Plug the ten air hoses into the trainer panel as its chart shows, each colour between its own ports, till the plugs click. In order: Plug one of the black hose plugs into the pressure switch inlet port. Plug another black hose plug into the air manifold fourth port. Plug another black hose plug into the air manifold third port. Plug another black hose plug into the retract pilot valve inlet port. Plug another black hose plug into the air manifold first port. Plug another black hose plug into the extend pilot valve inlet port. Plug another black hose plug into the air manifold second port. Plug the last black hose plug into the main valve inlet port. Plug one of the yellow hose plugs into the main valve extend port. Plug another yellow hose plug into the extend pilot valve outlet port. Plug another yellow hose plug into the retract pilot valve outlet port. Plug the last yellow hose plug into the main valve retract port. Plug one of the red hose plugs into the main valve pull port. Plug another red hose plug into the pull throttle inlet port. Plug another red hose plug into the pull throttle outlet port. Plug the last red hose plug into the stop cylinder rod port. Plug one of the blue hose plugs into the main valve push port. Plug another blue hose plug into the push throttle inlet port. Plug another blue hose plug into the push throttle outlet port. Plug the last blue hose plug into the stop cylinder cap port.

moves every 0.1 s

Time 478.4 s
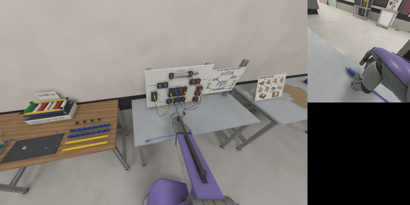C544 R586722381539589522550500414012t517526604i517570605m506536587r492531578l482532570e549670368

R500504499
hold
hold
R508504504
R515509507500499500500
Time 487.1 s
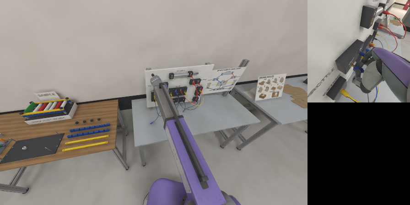C544 R519651452476589539594510534000t519536603i519560605m507533570r492529564l483531556e512607395

Rt500503498i502493495
R501499501
hold
Rt500504498i501492495
Rt500506497i501490494
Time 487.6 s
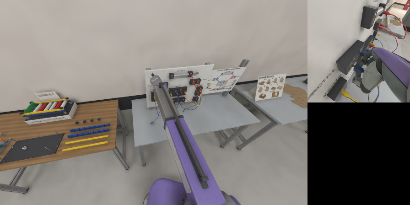C544 R519651453476589540594510534000t518536603i519560604m507533570r492529564l483531556e512607396

Rt501507496i502489493
Rt501504498i502492496
hold
Rt501507497i500489494
R499499500t501509495i501488492
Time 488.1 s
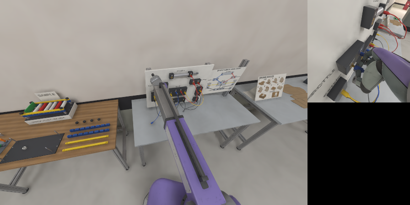C544 R519651453476589540594510534000t518536603i519559604m507533570r492529564l483531556e512607396

R499499501t501511494i502486491
R499499503t501509495i502488493
R499499504t501511494i502487491
R497499505t502512493i500485490
R496498505t502514492i497485489
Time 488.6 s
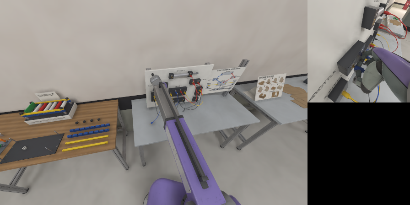C544 R518651454476589540594510533000t517536603i521559603m507533570r492529564l483531556e511607397

R497499506i501485490
R498500506t504513492i503486491
R498500507
R498501507
hold
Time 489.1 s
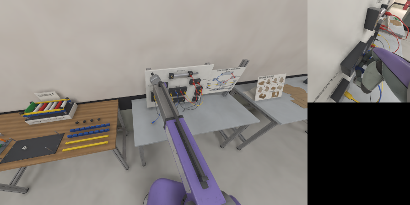C544 R518651456476589540594510534000t517537603i519559603m507533570r492529564l483531556e511607399

hold
R498500503
hold
R499500501
R500500499
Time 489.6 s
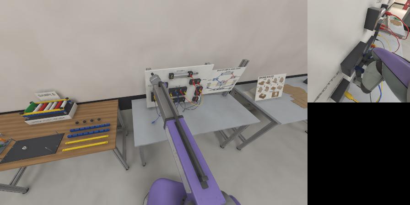C544 R518651456476589540594510534000t517536603i519558603m507533570r492529564l483531556e511607399

R501500497
R502499496
hold
hold
R501499498i503487493r500500499
R501499499t501506497i501494497
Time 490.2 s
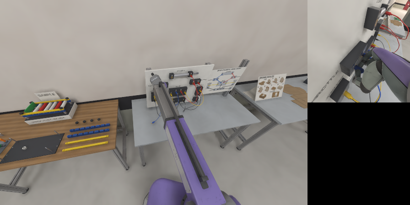C544 R518651455476589540594510534000t519536604i519558603m507533570r492529564l483531556e511607398

R501499500t500499500i500500499r499500500l499500500
Ri500501500r499500500l499500500
R501499500r500500499l501500500
Rt500499500r501500500l501500500
Rt501498500i500501500
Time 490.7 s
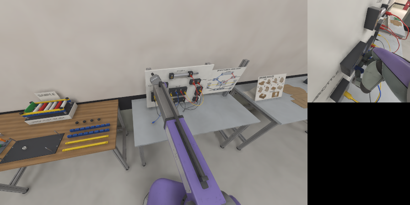C544 R518651455476589540594510534000t518535604i519560604m507533570r492529564l483531556e511607398

R501497499t500494501i499506501m500500503r500500502l500500502
R502494496t498490500i498511501m500502506r499501507l500500505
R503490492t499492500i499508501m500501507r499501506l500500510
R505485487t499497499m500502511l500500506
R506480482m500501507r500501503l500501507
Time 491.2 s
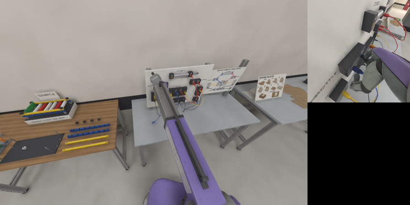C544 R519649454476589540594510534012t517525604i517570605m507534576r492530571l483531563e512604396

R508478473t500501500i500499500m499502508r500501503l500501506
R510479465r500501503l500501506
R510484463r499501503
R508488468m500501502r500500502
R505493480r500500502l500501502
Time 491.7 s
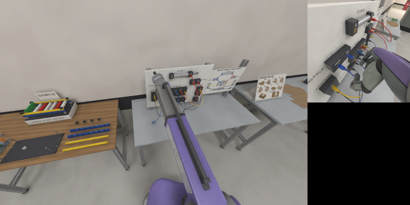C544 R523639438476589540594510534012t518526604i518569605m506536586r491531577l482531569e516598381

Rr500500501
R501499498
hold
hold
R501501490499499500500
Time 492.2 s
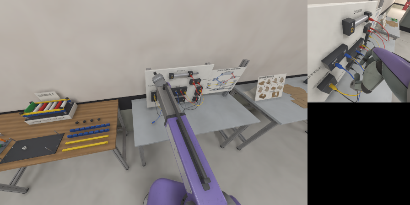C544 R523639436476589540594510534012t518526604i518569605m506536586r491531578l481532571e516597380

R500504481499497500500
R497511477499491499500
R494518480498485498500
R491524484497481498500
R489525486497480498500
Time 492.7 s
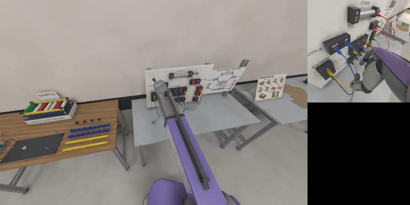C544 R520647427471591531585509552012t518526604i518569605m506536586r491531578l481532571e518603371

R489526486498479497500
R489526486498479497500
R488526486498479497500
R488527487498479497500
R488527487499479497500
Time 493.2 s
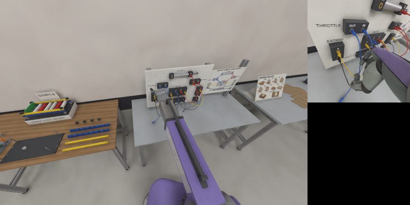C544 R514661421468593517562507578012t518526604i518569605m506536586r491531578l481532571e521613364

R488527487499480497500
R487527487499479497500
R487527487499479496500
R488527488499479496500
R487528487500479497500
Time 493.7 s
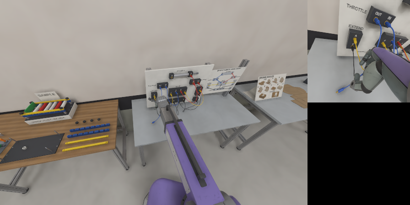C544 R507675414471596504531505595012t518526604i518569605m506536586r491531578l481532571e522624360

R487528487500479497500
R487527487500479497500
R487527488501480496500
R487527488501480497500
R487527487501479497500
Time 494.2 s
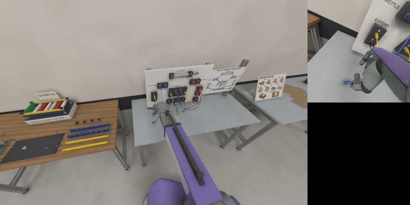C544 R500689408477597496496503600012t518526604i518569605m506536586r491531578l481532571e522636358

R488527487501479497500
R487527487502479497500
R487528487502479497500
R487527487502480497500
R488526487502481497500
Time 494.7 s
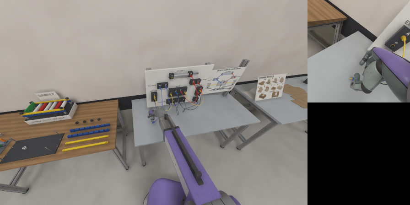C544 R494703402485599493462501593012t518526604i518569605m506536586r491531578l481532571e522647358

R489525488502484498500
R490521489502488499500
R494513493
hold
R500500499
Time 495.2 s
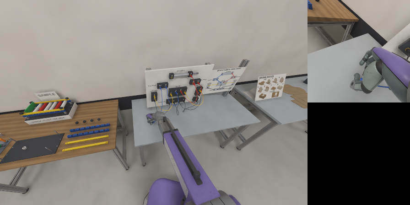C544 R490711399488599493450500587012t518526604i518569605m506536586r491531578l481532571e520654357

hold
hold
B503498500
B513490500
B524482500
B529479500
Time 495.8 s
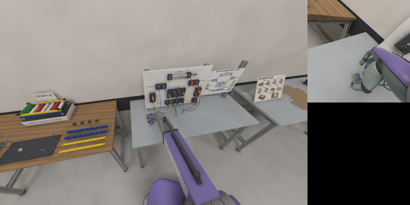C544 R492709406488599493450500587012t518526604i518569605m506536586r491531578l481532571e520652363

B524483500
B512491501
hold
hold
hold
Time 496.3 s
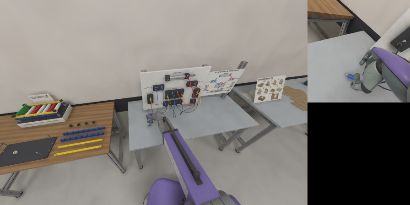C544 R486712397488599493449500586012t518526604i518569605m506536586r491531578l481532571e516656355

hold
hold
hold
R500505496500498500500
R499512495500495500500
R499520498500493500500
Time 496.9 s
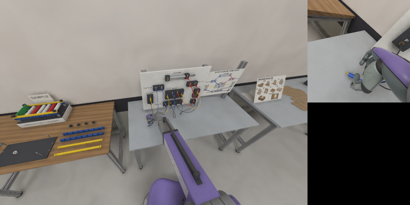C544 R485714396488599492447500585012t518526604i518569605m506536586r491531578l481532571e516658355

R499525503501492500500
R502525505500493500500
R505519505500494500500
R505510503
hold
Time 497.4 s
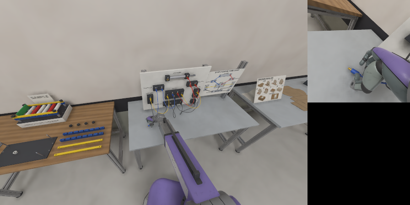C544 R486725398489599491438500578012t518526604i518569605m506536586r491531578l481532571e518667360

R501499500
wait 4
R501499500
hold
hold
hold
R500502498504506495500
R500505497506511491500
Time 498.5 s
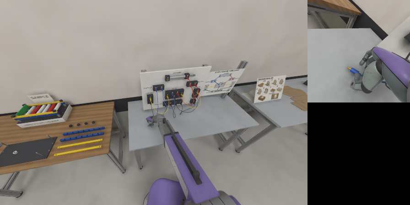C544 R486726398493600494442500581012t518526604i518569605m506536586r491531578l481532571e517667359

R500508497506509493500
R500510498
R501511499
R501508499
R501505500
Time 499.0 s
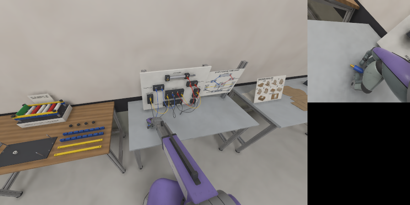C544 R487730398497600498446500584012t518526604i518569605m506536586r491531578l481532571e513670355

R501503500
hold
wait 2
Rt500504500i500497500
Rt500505500i500496500
Ri500495500
